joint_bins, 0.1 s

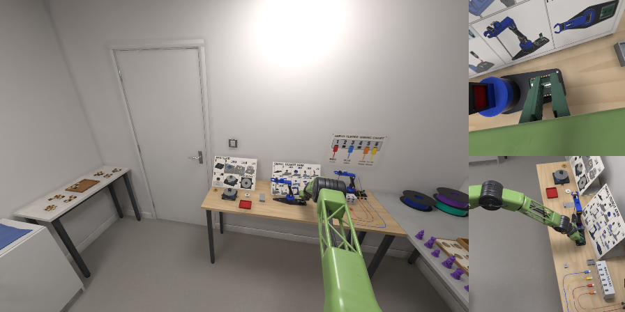R joints 8 78 51 21 14 153, 1266 -158 44, 61 0 -79, 0 -100 0, 15. Torso joints 816. Base. Camera 31 211 970, 89 16 -42, 18 -98 0

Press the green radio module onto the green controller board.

128 129 127 128 128 128 0 128 128 128 128
